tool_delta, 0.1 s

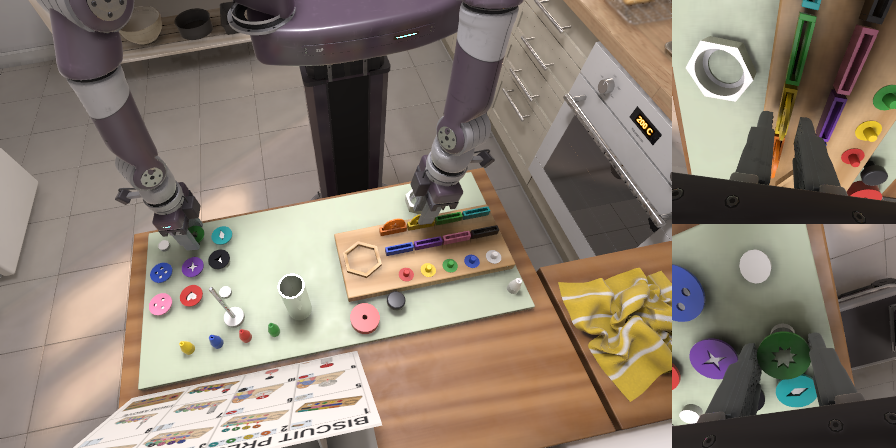R -354 734 441, 3 100 -1, -5 1 100, 45. L 136 691 450, -15 99 -3, 19 0 -98, 22. Base. Camera 776, -5 85 53, 100 6 0

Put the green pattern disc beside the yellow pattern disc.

R451492481501485502497 L489503473502499495500 B500500500
